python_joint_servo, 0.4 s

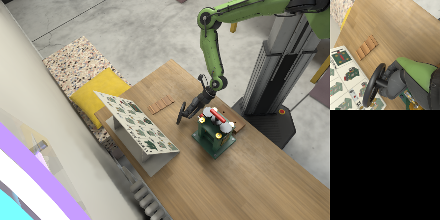R joints -43 60 103 -58 -101, 273 -590 89, 66 -72 -24, -41 -7 -91, 22, tips 15 28 124, 21 64 126, 4 65 125, -12 57 122. Torso joints 856. Base. Camera 811 -581 1071, -50 -10 -86, -1 99 -11
arm.servo_j([-0.747, 1.051, 1.803, -1.019, -1.759])
arm.gripper.move(0.022)
arm.move_thumb(0.015, 0.028, 0.124)
arm.move_index(0.021, 0.064, 0.126)
arm.move_middle(0.004, 0.065, 0.125)
arm.move_ring(-0.012, 0.057, 0.122)
torso.move(0.856)
base.move(0.000, 0.000, 0.000)

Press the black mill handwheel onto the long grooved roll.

arm.servo_j([-0.611, 0.897, 1.862, -1.276, -1.621])
arm.gripper.move(0.007)
arm.move_thumb(0.016, 0.047, 0.118)
arm.move_index(0.020, 0.050, 0.121)
arm.move_middle(0.005, 0.057, 0.123)
